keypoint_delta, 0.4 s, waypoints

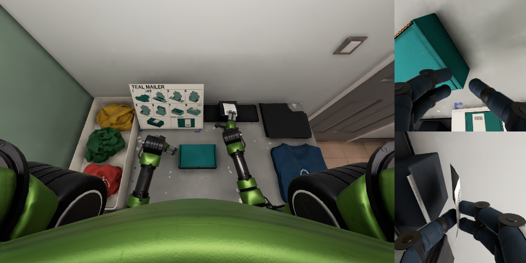R 205 757 472, 20 20 96, 4 -98 19, 0, tips 0 -9 146, 12 6 145, -12 4 145. L -145 791 265, 37 92 9, -77 25 58, 20, tips 0 19 146, 12 -18 146, -12 -18 147. Base. Head 0 65. Camera 903, 0 90 43, 100 0 0

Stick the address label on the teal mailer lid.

R448489426499488504498488502t500508497i500497499m500495498 L500500501497501502504499497t500501500i500500500m500500500 E500499
